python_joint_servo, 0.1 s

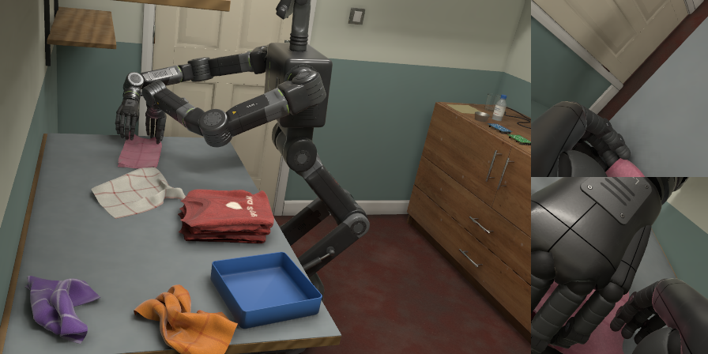R joints 71 31 -76 60 124 -57 -74, 578 -97 22, 4 29 -96, 12 95 29, 33, tips 15 23 124, 21 70 125, 4 71 126, -12 71 122, -27 73 109. L joints 65 5 -65 70 78 -75 -45, 475 -92 18, 2 8 -100, 17 98 8, 23, tips 16 -26 124, 21 -64 126, 4 -64 125, -12 -65 122, -28 -66 109. Torso joints 274. Base. Camera 635 1921 784, -26 -88 -40, -96 23 13
right.servo_j([1.234, 0.544, -1.324, 1.051, 2.163, -0.993, -1.299])
right.gripper.move(0.033)
right.move_thumb(0.015, 0.023, 0.124)
right.move_index(0.021, 0.070, 0.125)
right.move_middle(0.004, 0.071, 0.126)
right.move_ring(-0.012, 0.071, 0.122)
right.move_little(-0.027, 0.073, 0.109)
left.servo_j([1.140, 0.090, -1.139, 1.222, 1.368, -1.310, -0.790])
left.gripper.move(0.023)
left.move_thumb(0.016, -0.026, 0.124)
left.move_index(0.021, -0.064, 0.126)
left.move_middle(0.004, -0.064, 0.125)
left.move_ring(-0.012, -0.065, 0.122)
left.move_little(-0.028, -0.066, 0.109)
torso.move(0.274)
base.move(0.000, 0.000, 0.000)

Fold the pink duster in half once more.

right.servo_j([1.266, 0.525, -1.366, 1.057, 2.116, -0.988, -1.235])
right.gripper.move(0.032)
right.move_thumb(0.015, 0.023, 0.125)
left.servo_j([1.140, 0.092, -1.138, 1.223, 1.369, -1.311, -0.792])
left.gripper.move(0.015)
left.move_thumb(0.015, -0.030, 0.124)
left.move_index(0.021, -0.058, 0.126)
left.move_middle(0.004, -0.059, 0.125)
left.move_ring(-0.012, -0.060, 0.122)
left.move_little(-0.028, -0.061, 0.109)
